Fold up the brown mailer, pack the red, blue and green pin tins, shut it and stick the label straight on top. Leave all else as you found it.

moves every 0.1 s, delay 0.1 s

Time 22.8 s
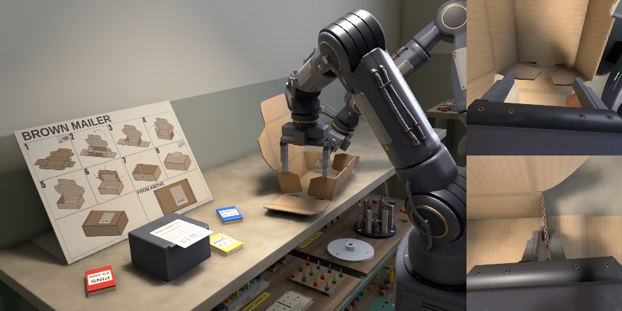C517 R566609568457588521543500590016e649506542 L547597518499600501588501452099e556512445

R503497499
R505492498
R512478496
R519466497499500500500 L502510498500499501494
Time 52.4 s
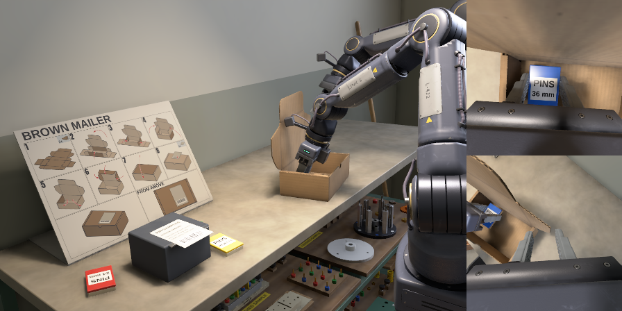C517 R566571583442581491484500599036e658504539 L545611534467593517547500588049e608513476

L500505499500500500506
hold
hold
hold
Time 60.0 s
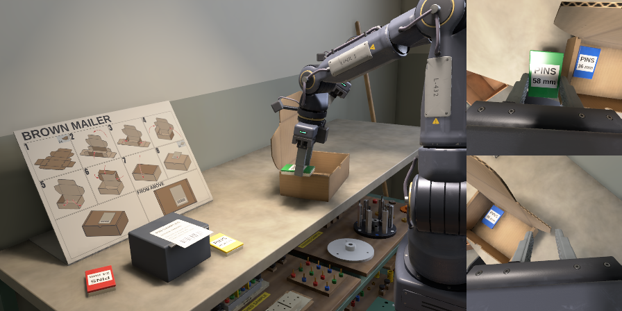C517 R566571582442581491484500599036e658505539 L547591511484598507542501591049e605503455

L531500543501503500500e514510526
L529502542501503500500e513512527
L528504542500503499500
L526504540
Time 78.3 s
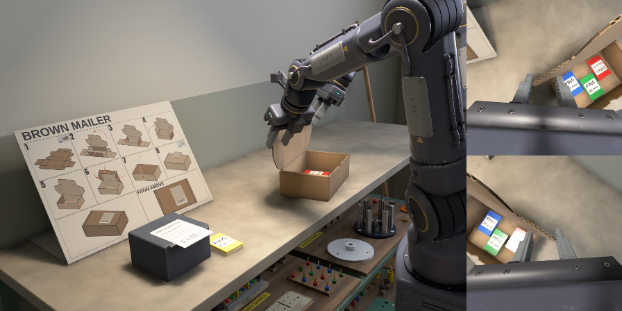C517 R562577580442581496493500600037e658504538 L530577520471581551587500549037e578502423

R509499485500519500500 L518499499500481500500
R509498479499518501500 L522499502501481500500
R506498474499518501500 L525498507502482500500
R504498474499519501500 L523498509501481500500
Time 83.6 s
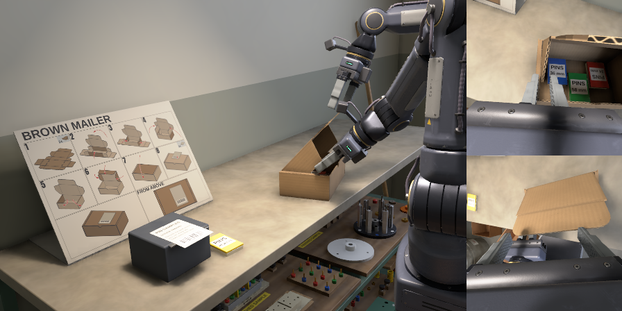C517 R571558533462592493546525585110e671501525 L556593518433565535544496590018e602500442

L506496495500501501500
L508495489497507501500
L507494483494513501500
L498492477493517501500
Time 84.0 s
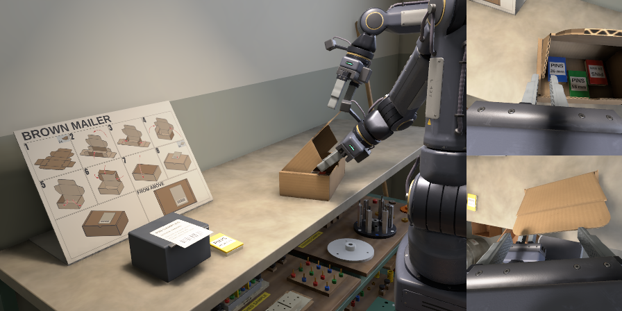C517 R571558533462592493546525585110e671501525 L559591514436566539552500586018e598500434

L488492474493518501510
L481494477493517501500
L478495483493517501500
L475496494493517501500
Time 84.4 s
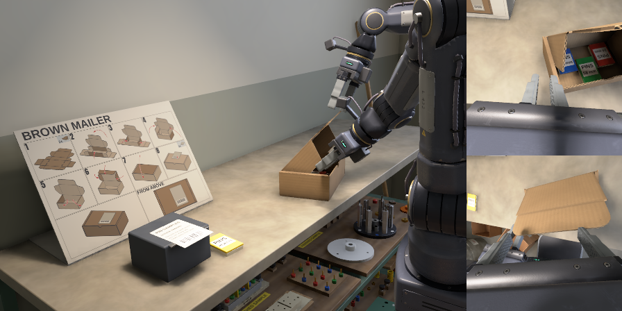C517 R571559533462592493546525585110e671501525 L553589506444569546569508572018e583503414

L472498501492517501500
L472498506492517501500
L473498508492518501500
L475498509493517502500
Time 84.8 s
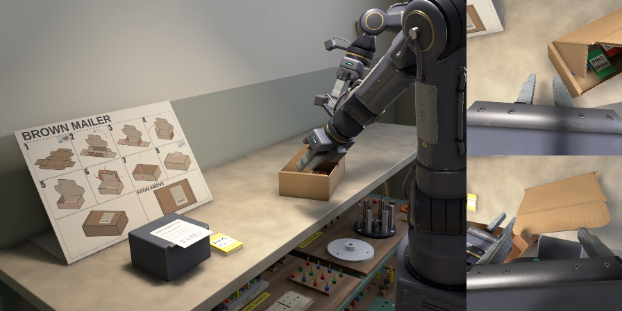C517 R571559533462592493546525585110e671501525 L542588506456574551585515551028e581504412

L477498511494517502500
L480499517494517502500
L481500526493518502500
L486503535493518501500
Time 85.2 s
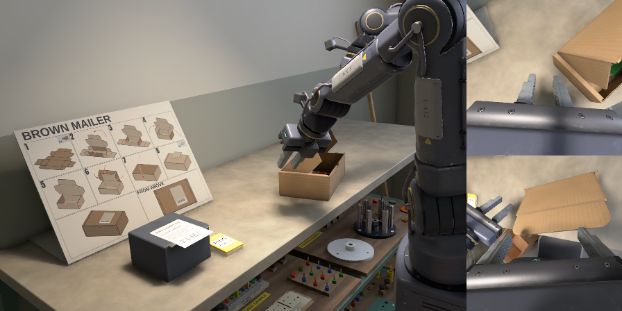C517 R571559533462592493546525585110e671501525 L532588512467578553594520528028e580502423

L490504540493518501500
L494504542493518501500
L498505542493518501500
L504506541493518501500
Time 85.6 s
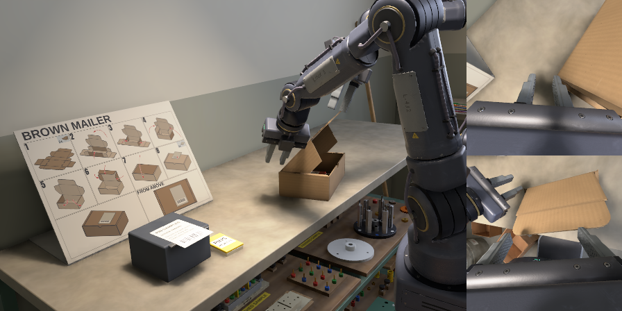C517 R571559533462592493546525585110e671501525 L527590531482584550597523497028e572504441

L510508541493518502500
L517509542493518502500
L521511540494517501500
L524511540494517501500
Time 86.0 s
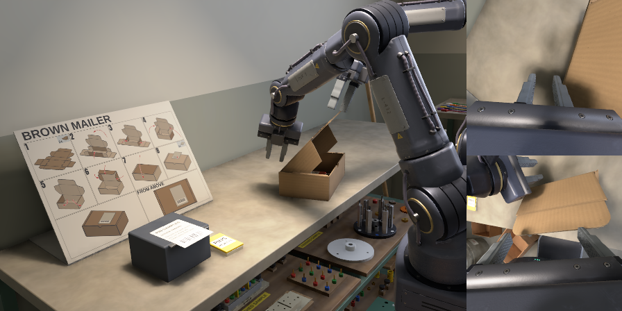C517 R571559533462592493546525585110e671501525 L532594547491589545594523473028e567510458

L524512539493517501500
L522510527496511501500
R501501499 L519509513
R506510496502504504500 L513505503500501500500
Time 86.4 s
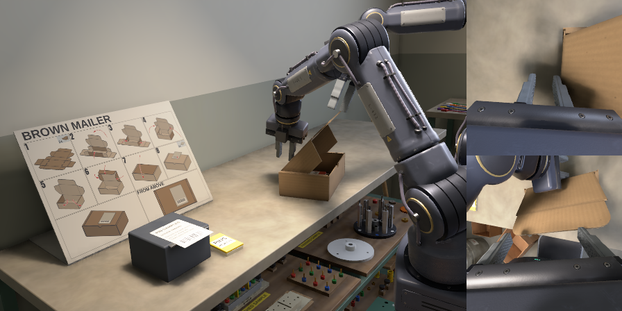C517 R571559533462592493546525585110e671501525 L540598560498592539586521454027e567515469

R511523493504509508500
R510528494504511510500
R504524498502512510500
R499522501500513509500
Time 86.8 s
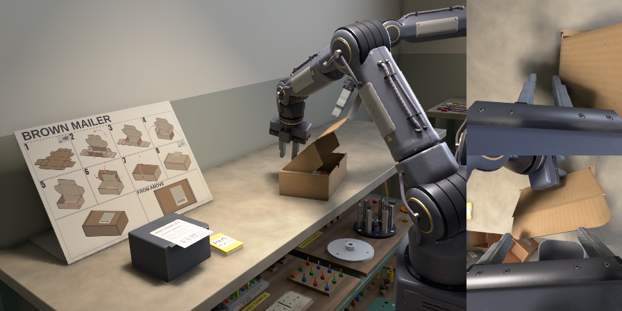C517 R575566531454589505555524580110e680506536 L542598561498592539586522454026e567515470

R496522503497515507500
R495523505493515506500
R495523507491515506500
R494521510490514506500
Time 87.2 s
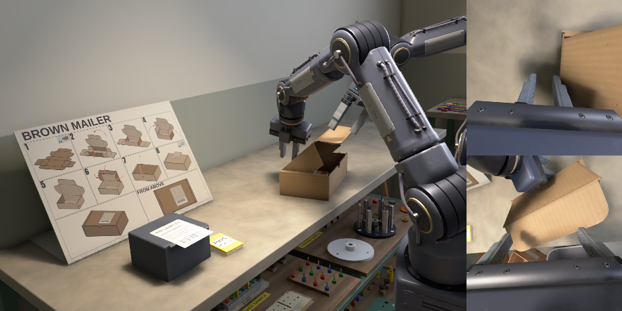C517 R574575533449585511569533564110e679505534 L542599561499592540586521454027e567515470

R491517513490513506500
R492516511493507505500
R495518506496500505500
R496515501499492505500
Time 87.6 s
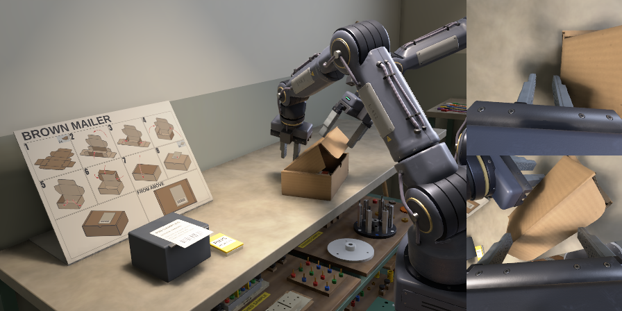C517 R571583537445583509575544549110e675503529 L543599562499592539586521454028e567515470

R495511500501486506500
R496505500502488504500
R498502499501494502500
hold
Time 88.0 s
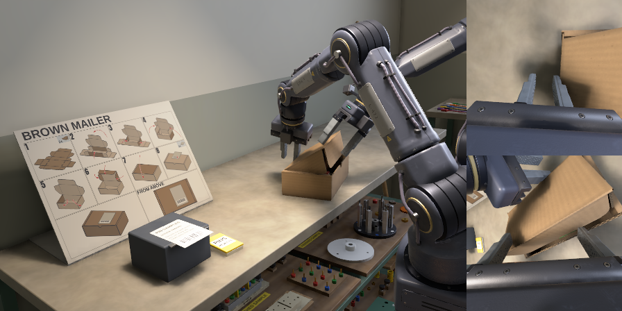C517 R569587538440580501565548559110e673503529 L543599561499592539586521454028e567515470

R500499498
hold
R503504499503495498500
R506510499506491495500
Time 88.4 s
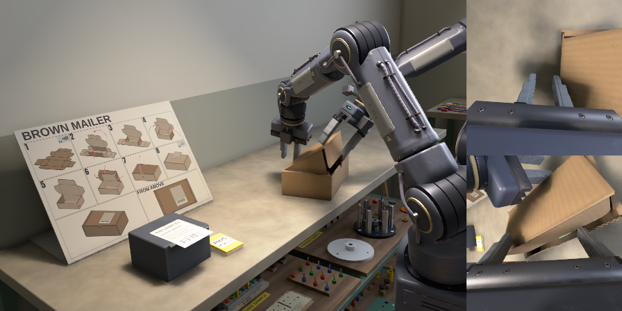C517 R569587538440580501564548559110e673503529 L543599561499592539586521454028e567515470

R508514497508493491500
R509515494510497488500e482494479 L500499497
R507514493512500487500 L494486488501499503500
R505514494514500486500 L485470476503499508500
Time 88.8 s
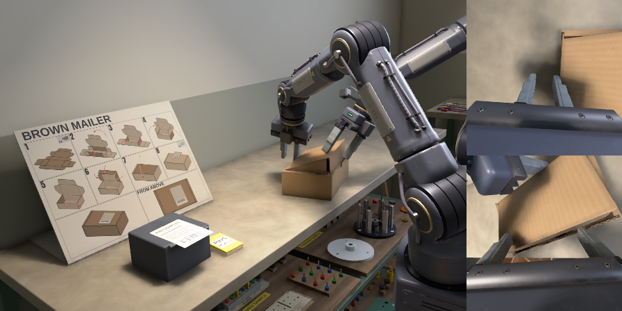C517 R572593537451587507565532569110e666501522 L543599561499592539586521453028e568514468

R503514495514500486500 L479470463504499510500
R501512496513499487460 L477484453503500509500
R500496501508496489460 L477494447502500508500
R499476506501492491460 L478497447502500508500
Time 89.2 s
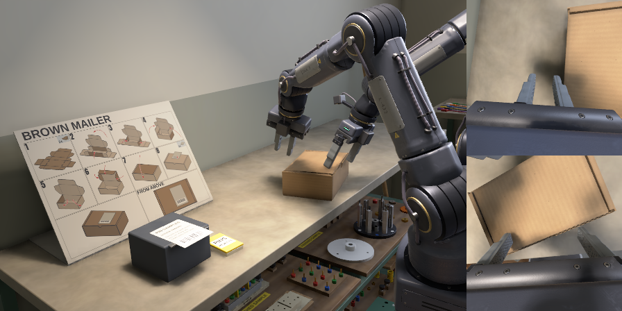C517 R573597535469592524568504573110e656500510 L533590542485589544582535455028e570506451

R493472519497490492500 L478498447502499508500
R486480530495489492460 L479498447503499508500
R481488536495489491460 L478499447503500508500
R480489537496489491467 L478498447502500508500
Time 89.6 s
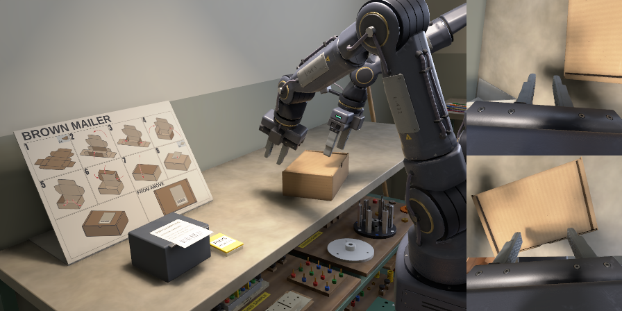C517 R569588544476596515558501582061e650500517 L525589523476585547578545458028e572504431

R480488538496489492500 L478498446502500508500
R481489536496490492500 L480498448502500508500
R487493525497493494500 L479498447502499508500
R495497510 L479498448502499508500
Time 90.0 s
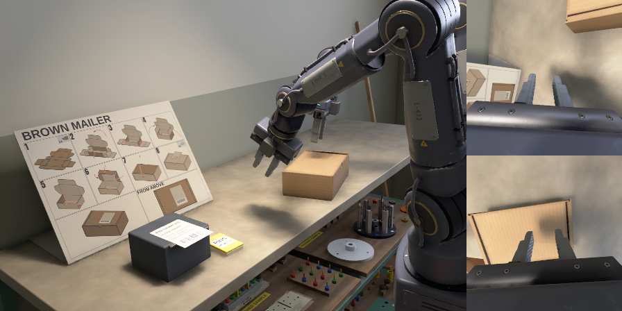C517 R560584560488599506544500590036e635505523 L515588498465580550572557459028e577504414

L479497447502500508500
L479497447502500508500
L478498447502500508500
L478498448502500508500
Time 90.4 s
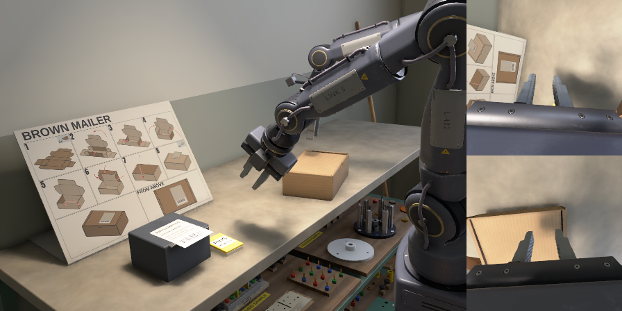C517 R559584561488599506544500590036e634505523 L506588475456573552565566462028e585506402

L479498448502500508500e510510472
L479498447502500508500
L480499447502500508500
L480499445502499509500
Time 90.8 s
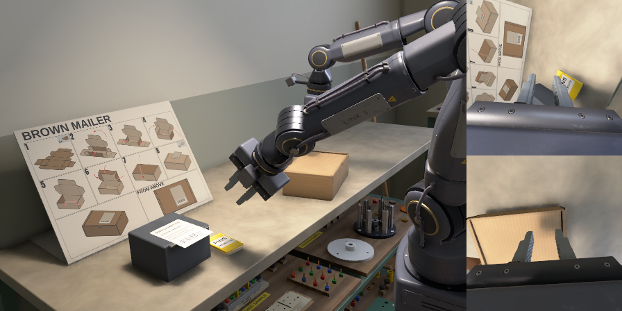C517 R559584561488599506544500590036e634505523 L499587456450567554558573464028e589512389

L482500445504499512500
L485502445505499516500
L485509454505499518500
L484514469504500517500e501564450
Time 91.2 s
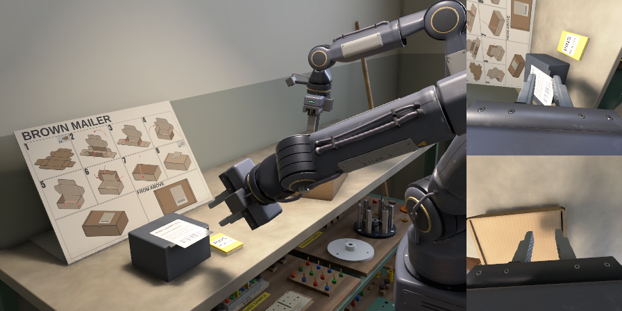C517 R559584560488599506544500590036e634505523 L491588433437553558543585469028e594531366

L488512485503500511500e497547468
Le499520488
L501500500
hold
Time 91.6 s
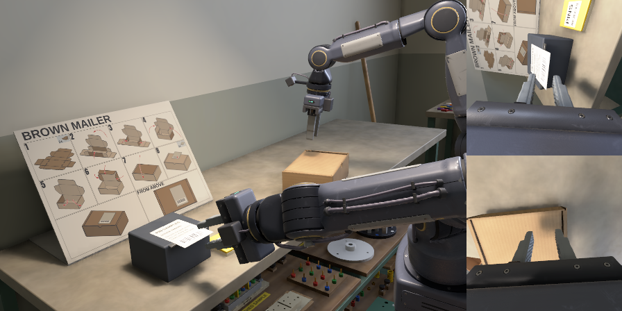C517 R559584561488599506544500590036e634505523 L487592428431542559532591472028e593543358

hold
hold
R502499500 L501498500
L502497501
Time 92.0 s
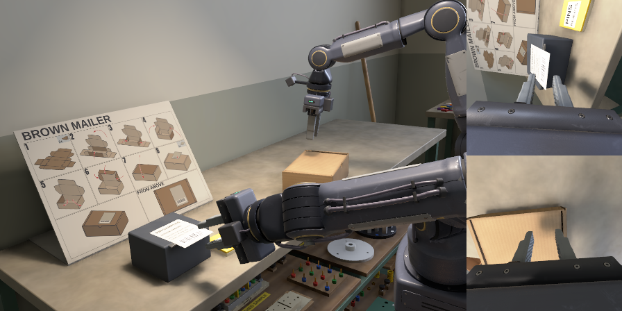C517 R559584561488599506544500590036e634505523 L487592428431542559532591472028e593543358

hold
R502500501
L501499500
hold
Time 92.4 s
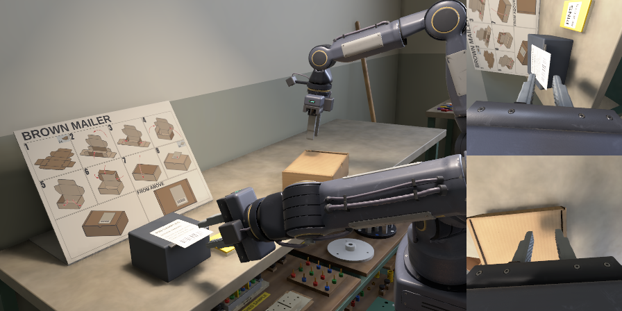C517 R560584561488599506544500590036e634505523 L487592428431542559532591472028e594542358

L498500503
L491503509
L486506514
L488505513
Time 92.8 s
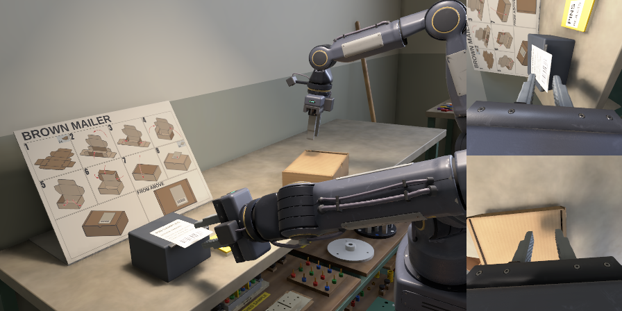C517 R560584561488599506544500590036e634505523 L483594432431542559532591472028e588543359

L494502507
hold
L501499501
L501499500500500500472
hold
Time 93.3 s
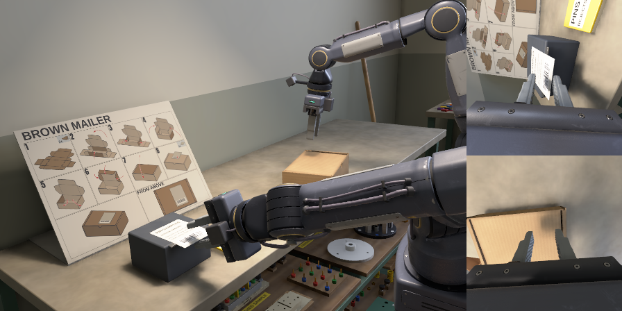C517 R560584561488599506544500590036e634505523 L482594433431542559532591472028e585542359

hold
hold
hold
hold
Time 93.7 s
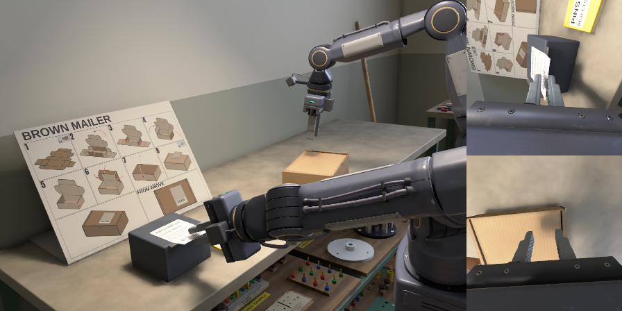C517 R560584561488599506544500590036e634505523 L482594433431542559532591473001e585543359

hold
hold
R501499500 L502488500
L503474501
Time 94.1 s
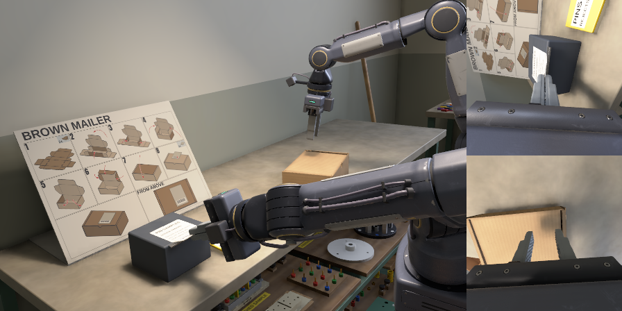C517 R560584561488599506544500590036e634505523 L481594433431541559531591473000e585542360

L507460505499499500500
L513458512500498500500
L522471526500498500500
L530487538500498500500
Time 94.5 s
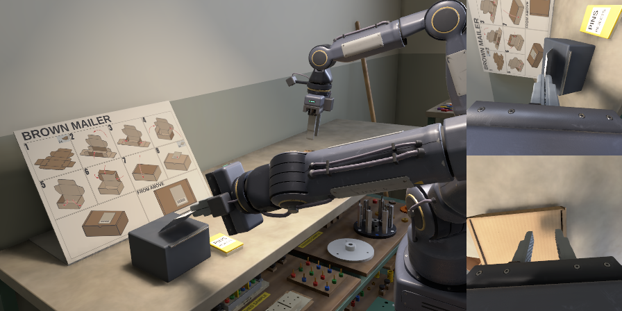C517 R560584561488599506544500590036e634505523 L486578438430542557533591473000e592529368

L535496544500497500500
L536499543500497500500
L537500544500497501500
L537499544501498501500
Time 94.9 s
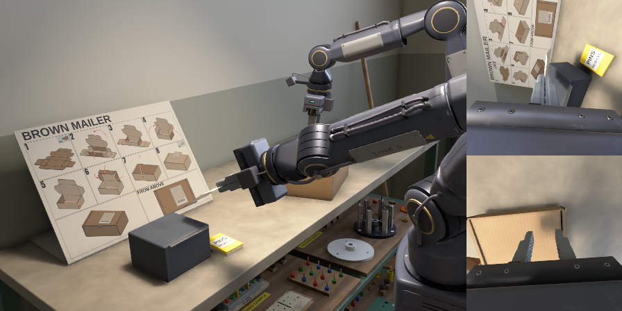C517 R560584561488599506544500590036e634505523 L498578454428543554534590474000e597517381

L536499543501498500500e508477533
L535499542501498500500e503483527
L534499541500498501500e498488523
L535499542500498501500e491490520
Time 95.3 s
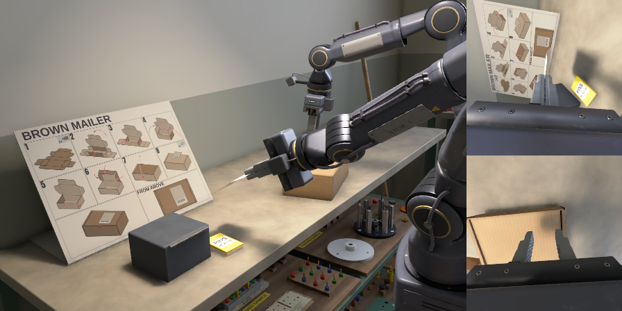C517 R560584561488599506544500590036e634505523 L512578472426542552535591476000e598509394

L536499542500498500500e480492518
L537499543500498500500e468493521
L537500544501498499500
L536500543501497499500
